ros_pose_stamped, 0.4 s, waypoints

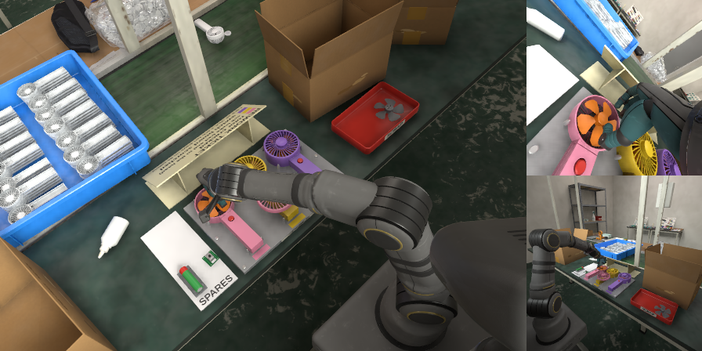R 534 145 57, 7 0 -100, 100 -7 7, 20, tips 13 16 91, 14 61 92, 5 36 62. Base. Camera -3 350 922, 47 -31 -83, -66 -74 -10
pose: {position: {x: 0.5345, y: 0.1449, z: 0.0573}, orientation: {x: 0.733, y: 0.680, z: 0.023, w: 0.024}}
gripper: {position: 0.0203}
thumb: {thumb_x: 0.0128, thumb_y: 0.0157, thumb_z: 0.0906}
index: {index_x: 0.0137, index_y: 0.0608, index_z: 0.0917}
middle: {middle_x: 0.0051, middle_y: 0.0364, middle_z: 0.0617}
base: {forward: 0.0000, left: 0.0000, turn_left: 0.000}

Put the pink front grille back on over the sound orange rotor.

pose: {position: {x: 0.5345, y: 0.1449, z: 0.0818}, orientation: {x: 0.732, y: 0.680, z: 0.022, w: 0.024}}
gripper: {position: 0.0178}
thumb: {thumb_x: 0.0136, thumb_y: 0.0183, thumb_z: 0.0903}
index: {index_x: 0.0137, index_y: 0.0609, index_z: 0.0918}
middle: {middle_x: 0.0051, middle_y: 0.0371, middle_z: 0.0613}
base: {forward: 0.0002, left: 0.0000, turn_left: 0.000}
